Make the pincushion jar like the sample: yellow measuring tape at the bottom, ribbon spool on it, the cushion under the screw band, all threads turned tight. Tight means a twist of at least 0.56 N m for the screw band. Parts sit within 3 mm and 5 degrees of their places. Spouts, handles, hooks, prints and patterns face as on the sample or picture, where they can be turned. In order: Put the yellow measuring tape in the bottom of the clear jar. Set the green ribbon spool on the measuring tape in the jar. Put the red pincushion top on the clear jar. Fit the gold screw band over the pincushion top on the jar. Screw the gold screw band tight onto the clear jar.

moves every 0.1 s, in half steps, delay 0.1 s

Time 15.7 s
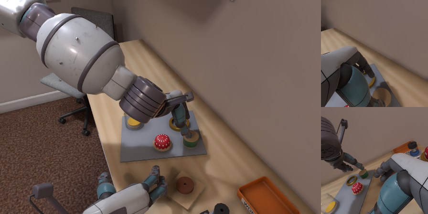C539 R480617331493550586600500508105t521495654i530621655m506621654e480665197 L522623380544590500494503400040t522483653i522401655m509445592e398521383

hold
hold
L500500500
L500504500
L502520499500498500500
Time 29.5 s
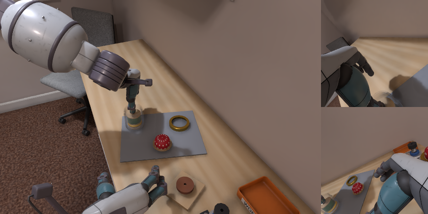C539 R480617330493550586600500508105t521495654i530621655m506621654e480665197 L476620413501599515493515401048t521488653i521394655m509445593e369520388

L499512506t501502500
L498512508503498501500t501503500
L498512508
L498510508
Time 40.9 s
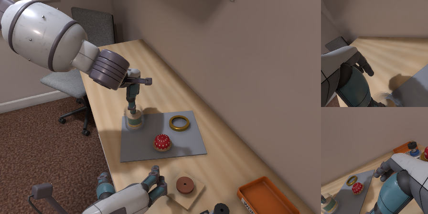C539 R480617330493550586600500508105t521495654i530621655m506621654e480665196 L476620413502599514492514401052t522492653i521394655m509445593e368520389

L497512507
Lt500495500
L496514508t500494500
hold
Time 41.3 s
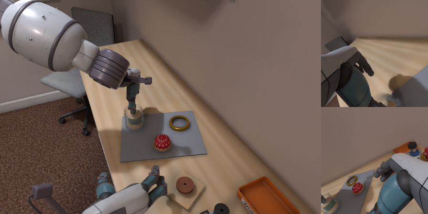C539 R480617330493550586600500508105t521495654i530621655m506621654e480665196 L476620414502599514492514401053t522493653i521394655m509445593e368521389

hold
L498512504t499497500
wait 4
Lt499498501
hold
hold
R501502502 L496514505t499498500
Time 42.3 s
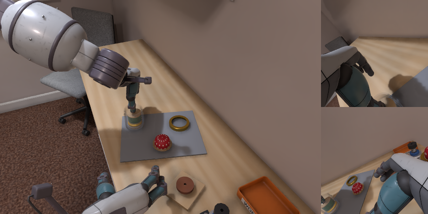C539 R480617330493550586600500508105t521495654i530621655m506621654e480665197 L476620414502599514493514401049t522489654i521394655m509445593e368521389

hold
L493514505t499499499
hold
L493512505
L495512506t497498500
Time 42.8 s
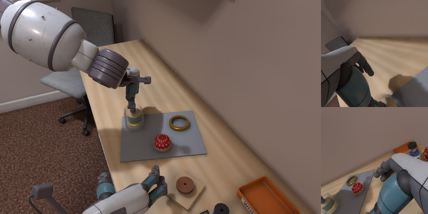C539 R480617330493550586600500508105t521495654i530621655m506621654e480665196 L476620415502599514493514401050t523490653i521394655m509445593e367521389

L496508505
L495506503
L497504502t497498500
L497502502
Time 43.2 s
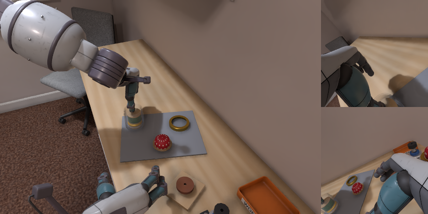C539 R480617331493550586600500508105t521495654i530621655m506621654e480665196 L475620415502599515493515401049t521489653i521394655m509445593e367521389

L498502501
hold
hold
L499502498t499500500
L498502497
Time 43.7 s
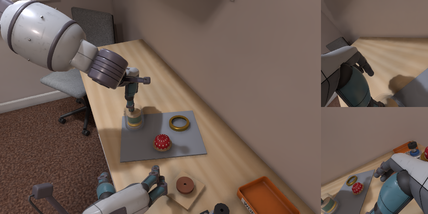C539 R480617331493550586600500508105t521495654i530621655m506621654e480665196 L475620415501599515493515401048t520488653i521394655m509445593e367521389

L497502495t500501500
hold
L499502498
Lt501502501
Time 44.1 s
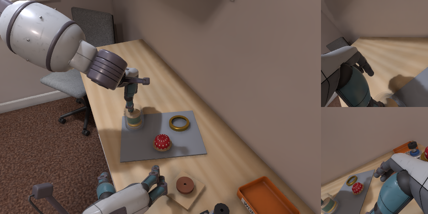C539 R480617331493550586600500509105t521495654i530621655m506621654e480665196 L475620415501599516493516401048t520488653i521394655m509445593e367520389

L502496499
L500492500t501503501
L500492500t501502500
Lt500500499
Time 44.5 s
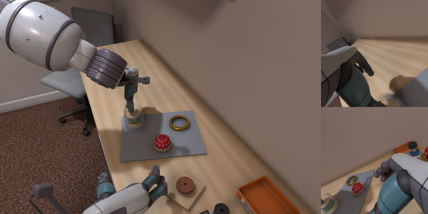C539 R480617331493550586600500508105t521495654i530621655m506621654e480665196 L475619415501599516493516402050t521490654i521394655m509445593e366520389

Lt500499499
hold
L502498499
L503486498
L505474497
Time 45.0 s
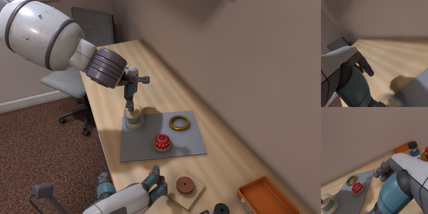C539 R480617331493550586600500508105t521495654i530621655m506621654e480665196 L475619414501599516493516402049t521490653i521394655m509445593e366520388

L504468495
L504472492
L511480480498496494500
L522488465497492488500
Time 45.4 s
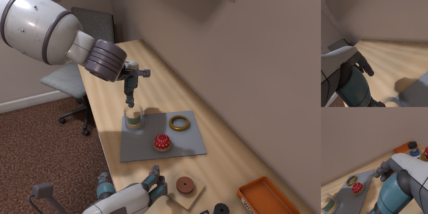C539 R480617331493550586600500509105t521495654i530621655m506621654e480665196 L476613413502599516493516402049t521490653i521394655m509445593e366517387

L537488444496488481500e525494495
L547486424496486476500e536490492
L551492415494484473500e545492491
L552502416494482473500e552492491
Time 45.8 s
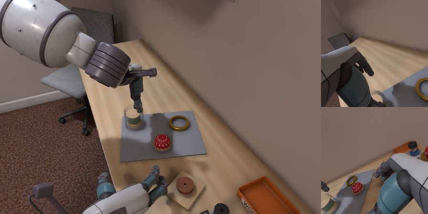C539 R480617331493550586600500508105t521495654i530621655m506621654e480665197 L484610400515598513504513401049t521490653i521394655m509445593e370516386

L550526420494484473500e562504494
L547546427492484471500
L541562436494484473500
L535564445495486475500
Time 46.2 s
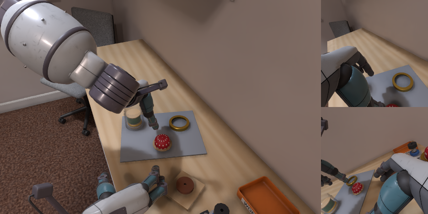C539 R480617331493550586600500508105t521495654i530621655m506621654e480665197 L495616384533594512518506402049t521490653i521394655m509445593e382516385

L525550459496490481500
L515532473495492486500
L507516488
L502506496
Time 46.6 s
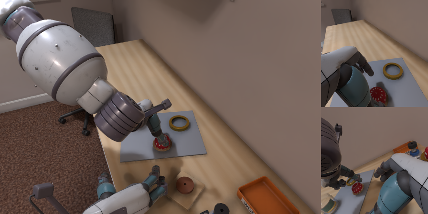C539 R480617331493550586600500508105t521495654i530621655m506621654e480665197 L500625376543590512526500403049t521490653i521394655m509445593e393520384

hold
hold
L498520501t500496500i500503500
L498538501501502497500t500494500i500505500
L500546500e513526508
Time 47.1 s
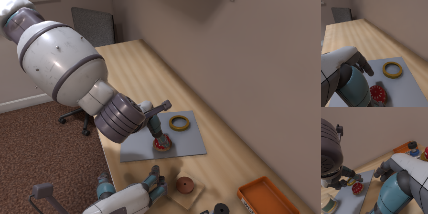C539 R480617331493550586600500508105t521495654i530621655m506621654e480665197 L500627376543590512526500403049t521489653i521395655m509445593e394521384

L500536500t500495500i500505500e512524507
L500520500t500496500i500505500
Lt500496500i500505500
Lt500496500i500505500
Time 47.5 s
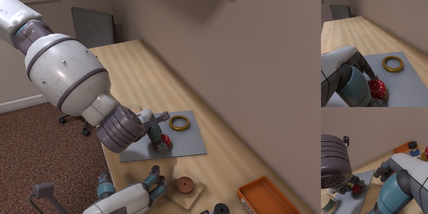C539 R480617331493550586600500508105t521495654i530621655m506621654e480665197 L500634376544589511525500403039t521483653i521401655m509445593e397525385

Lt500496500i500505500
Li500505500
Lt500497500i500505500
Lt501497500i501505500
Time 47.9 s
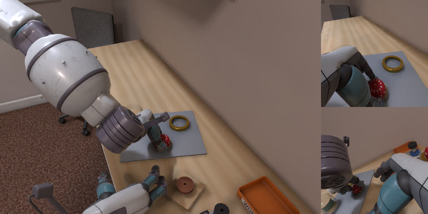C539 R480617331493550586600500508105t521495654i530621655m506621654e480665196 L500634376544589511525500403032t521478653i522407655m509445593e397525385

Lt501496500i501505500
Lt500501500i500501500
L498496501t500496499i500505499m500500499
L491478508t500490499i501510498m500501496
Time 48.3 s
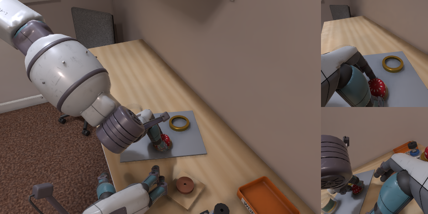C539 R480617331493550586600500508105t521495654i530621655m506621654e480665196 L500634376544589511525500403029t521477653i522410655m509445593e397525385

L480454516t501485498i502514497
L468428527m500500496
L457412537498500501500t501485497i502514497m500500496
L445420547t501486498m500500496e389492515
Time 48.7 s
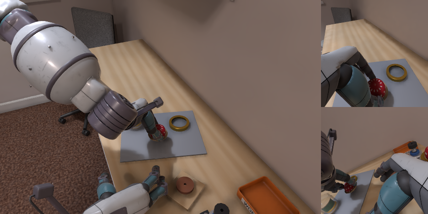C539 R480617331493550586600500509105t521495654i530621655m506621654e480665196 L495623380544589511525500403026t521475653i522412654m509446588e388522386

L433438558m500500496e380514519
L424468566m500500496e379536522
L425490568
L442502554m500500496
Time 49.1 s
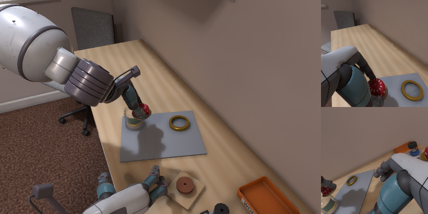C539 R480617331493550586600500509105t521495654i530621655m506621654e480665197 L481612392544589511525500403026t521475653i522412654m509446583e364523390

L463502535
L482502517
L493502507m500499498
L497500502
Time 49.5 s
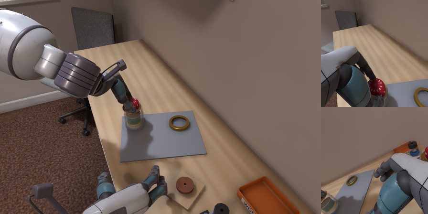C539 R480617331493550586600500509105t521495654i530621655m506621654e480665197 L474612399544589511525500403026t521475653i522412654m509446580e350531392

hold
hold
hold
L502510503
L503518505
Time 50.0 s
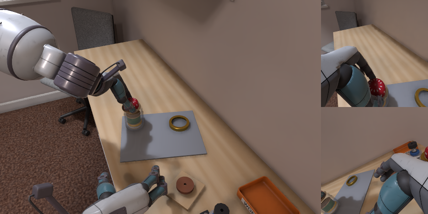C539 R480617331493550586600500508105t521495654i530621655m506621654e480665197 L474612399544589511525500403026t521475653i522412654m509445579e350531392

L502520503
L501514502
hold
hold
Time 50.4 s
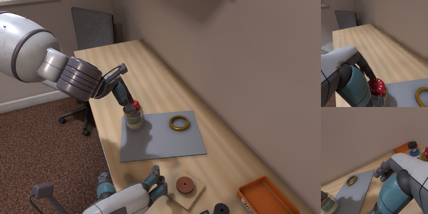C539 R480617331493550586600500508105t521495654i530621655m506621654e480665197 L474615400544589511525500403026t522475653i522412654m509445579e351531392

hold
L501504502
L501502502
L501500504
L502502506
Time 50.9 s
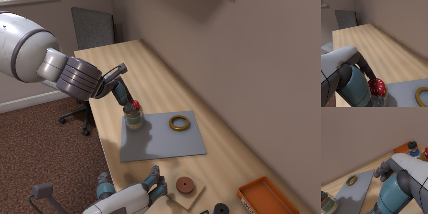C539 R480617331493550586600500508105t521495654i530621655m506621654e480665197 L474615400544589511525500403026t522475653i522412654m509445579e351531392

L502504506
L499506503
L499510503
L501512502
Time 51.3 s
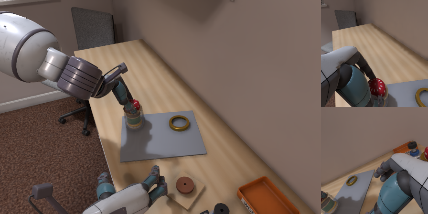C539 R480617330493550586600500508105t521495654i530621655m506621654e480665197 L474615401544589511525500403026t522475653i522412654m509445579e351532393

L501512502
L500512500
hold
hold
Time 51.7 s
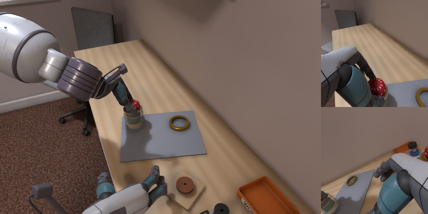C539 R480617330493550586600500508105t521495654i530621655m506621654e480665197 L474616401544589511525500403027t524475653i522412654m509445579e351532393

hold
L501508502t497486497m500499500
L501504502
L502504503
L501504504
L499506503503500501500
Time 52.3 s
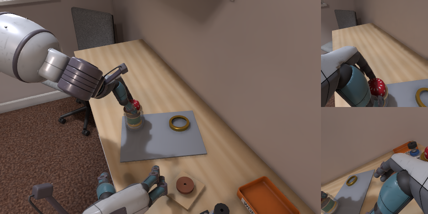C539 R480617330493550586600500508105t521495654i530621655m506621654e480665197 L475616401544589511525500403027t522475653i522412654m509444579e351532393

L500508500506500498500
L502506499506500498500
L499504498506500498500
hold
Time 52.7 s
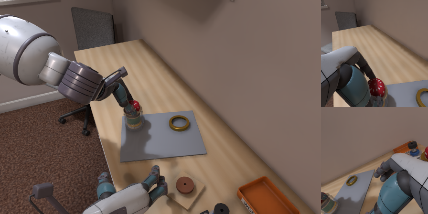C539 R480617331493550586600500508105t521495654i530621655m506621654e480665197 L475617401545588514525503403027t520475653i522412654m509444579e352532393

hold
Lt502486498
hold
Lt501489498i501511498
Lt500496500i500504500
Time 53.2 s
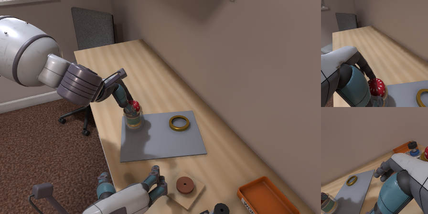C539 R480617331493550586600500508105t521495654i530621655m506621654e480665197 L474617401545588515525504403027t521475653i522412654m509444579e352532393

R500498500 Lt499500500i500499500
L500500500t500501500
Li500499500
Lt500501500
Lt500503500i500497500
L501492502t500507500i499492500m500501504
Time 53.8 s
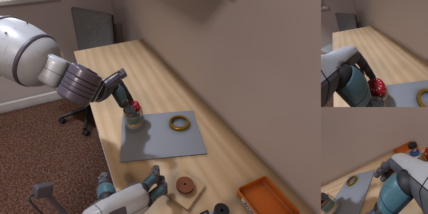C539 R480617331493550586600500508105t521495654i530621655m506621654e480665197 L474617401545588515525504403030t520478653i522410655m509444579e352532393

R501500504 L503484501t500510500i499488500m500502508
R497502524503500501500 L514486500501506504500t501511500i500488500m500502509
R495504549506500501500 L529494500501514509500t501511500i500489500m500501509
R494508577508500502500e483502553 L547498502500522514500t501510500i500490500m500500506e540476495
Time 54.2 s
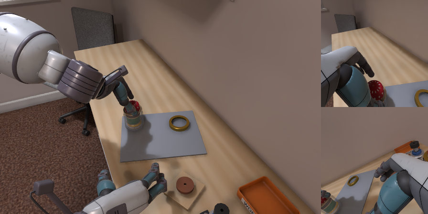C539 R480617334493549587600500509105t521495654i530621655m506621654e479665198 L476615401543589514522504403046t521488653i521397655m509446587e352530392

R493508597510500500500e480500567 L560498503501526519500t501506500m500499504e552472491
R491508608510500500500e476498575 L566498501502530521500t500503500
R488510610513500501500e470498576 L568498500502532521500m500500501
R490514609513500501500e467498569 L569498501501532519500
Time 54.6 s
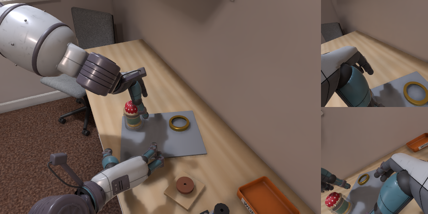C539 R478618354492543590600500509106t521495654i530621655m506621654e475665211 L488615401533594508503507400058t521496653i521389655m509445592e363524390

R488524607513502501500e471496564 L567500503501532519500
R491528603513502501500e504474553 L566508501501532519500
R491530593511500502500e539452543 L563516500502532521500
R497524570508500502500e550448531 L562524502502532521500
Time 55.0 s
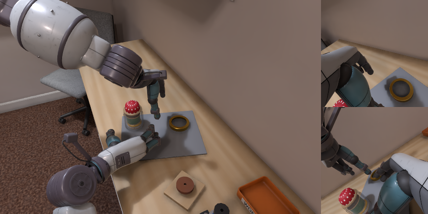C539 R476622376492536593600500508106t521495654i530621655m506621654e471663225 L501616401520598502479506402058t521496653i521389655m509446592e376519387

R498518547506500501500e539458522 L559532501502530521500
R500510524e522476511 L553534500501530519500
R498502508e509490503 L548532499500528517500
L536526500501522512500
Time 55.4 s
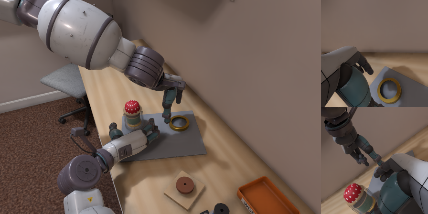C539 R475626384492532594600501508106t521495654i530621655m506621654e479654230 L512623401505600500458503409058t521496653i521389655m509446592e391518384

L524516500500514507500
L511508502501506504500
hold
L500500500
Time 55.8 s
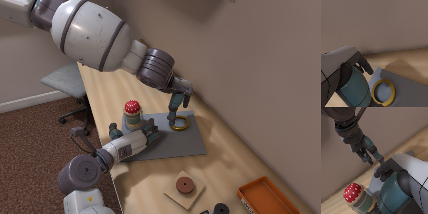C539 R475626384492533594600501508106t521495654i530621655m506621654e479654230 L517626400499600500450500414058t521496653i521389655m509446592e398520383

hold
L500502500t500498500i500501500
L501514502t500497500
L501528502t501492500i501506500m500500498e497528514
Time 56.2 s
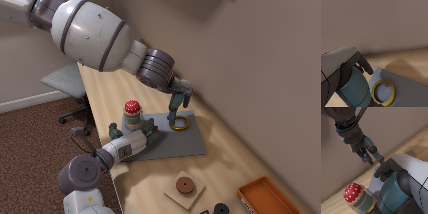C539 R475626384492533594600501508106t521495654i530621655m506621654e479654230 L517626400500600500450500413057t521495653i521389655m509446592e398520383

L501540502499502498500t500499500i500499500m500500501e496546522
L501546504i500500499e496542519
L499538503i500498500e506524508
L502524499e507512503
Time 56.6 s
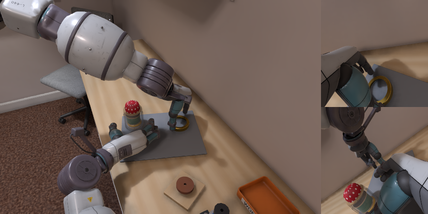C539 R475626384492533594600501508106t521495654i530621655m506621654e479654230 L517634401500600500449500414054t521493653i521390654m509446593e398526386

L501512497e506506501
Le503504501
hold
hold
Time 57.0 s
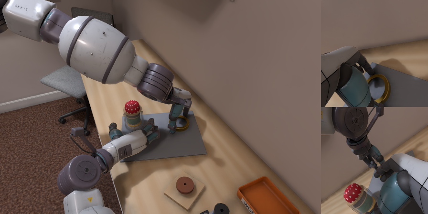C539 R475626384492533594600501508106t521495654i530621655m506621654e479654230 L517637401501600500449500414055t521494653i522390655m509446593e399528386

R500506522i500498500m500498500e512480514 L501500502501498502500t500497500i500501500
R499516544502500499500t500503500i500495500m500495500e524460527 Lt500494500i500504500
R497522560t500507500i500492500m500491500e533442541
R498524562499500498500t500510500i500490500m500490500e533436545 Lt500495500i500504500
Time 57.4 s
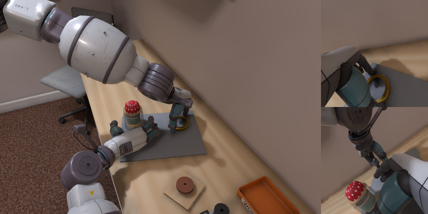C539 R475628390492532594600500508101t521497654i530617655m506618654e482650233 L517636401500600500450500413051t521490653i522392655m509446593e400528386

R498518554t500509499i500495500m500495500e529436543 Lt500495500i500504500
R499514542t500502499i500495500m500496500e524446535 L500502500t500495500i500505500
R499508523t500502500e514468520 Lt500495500
R500500500500500500500t500502500m500498500 L500500500i500504500m500500499
